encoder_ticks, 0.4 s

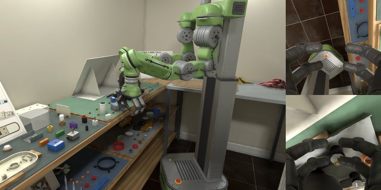R joints 7 -12 87 29 133 137 -88, 506 -232 865, -5 8 -100, -87 -50 1, 15, tips 18 -15 131, 18 16 131, -18 17 131, -18 -16 131. L joints 26 -6 82 34 127 141 -125, 495 390 892, 1 -2 -100, 71 -71 3, 35, tips 18 26 131, 18 -25 131, -18 -26 131, -18 25 130. Torso joints 664. Base. Camera 525 1252 1248, -10 -95 -29, -100 9 2
2129,1908,3042,2377,3557,3608,1049,15,18,-15,131,18,16,131,-18,17,131,-18,-16,131,2341,1983,2976,2430,3495,3648,628,35,18,26,131,18,-25,131,-18,-26,131,-18,25,130,664,0,0,2048

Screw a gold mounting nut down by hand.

2129,1824,3089,2419,3556,3618,1044,14,18,-15,131,18,16,131,-18,15,131,-18,-16,131,2340,1984,2976,2430,3494,3649,629,36,18,26,131,18,-25,131,-18,-26,130,-18,25,131,664,0,0,2048
